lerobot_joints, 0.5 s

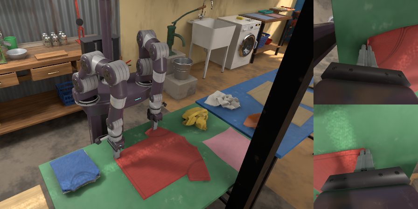R joints -9 36 38 120 0 -14 -80, 283 -152 814, 0 0 -100, -100 1 0, 3. L joints -11 -5 89 104 1 -9 -79, 204 161 814, 2 0 -100, 100 0 2, 3. Torso joints 747. Base. Camera 1064 -542 1709, -65 53 -55, 61 79 6
{"right_j1.pos": -9.5, "right_j2.pos": 36.0, "right_j3.pos": 37.9, "right_j4.pos": 119.7, "right_j5.pos": 0.2, "right_j6.pos": -13.7, "right_j7.pos": -80.3, "right_grip.pos": 3, "left_j1.pos": -11.4, "left_j2.pos": -5.4, "left_j3.pos": 89.2, "left_j4.pos": 104.4, "left_j5.pos": 0.7, "left_j6.pos": -9.2, "left_j7.pos": -79.5, "left_grip.pos": 4, "t1.pos": 746.8, "forward.pos": 0.0, "left.pos": 0.0, "turn_left.pos": 0.0}

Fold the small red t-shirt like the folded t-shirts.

{"right_j1.pos": -8.8, "right_j2.pos": 35.8, "right_j3.pos": 35.6, "right_j4.pos": 119.0, "right_j5.pos": -3.3, "right_j6.pos": -8.3, "right_j7.pos": -78.1, "right_grip.pos": 0, "left_j1.pos": -10.2, "left_j2.pos": -7.4, "left_j3.pos": 84.7, "left_j4.pos": 106.8, "left_j5.pos": 0.0, "left_j6.pos": -4.5, "left_j7.pos": -80.0, "left_grip.pos": 1, "t1.pos": 746.6, "forward.pos": 0.2, "left.pos": 0.1, "turn_left.pos": 0.0}
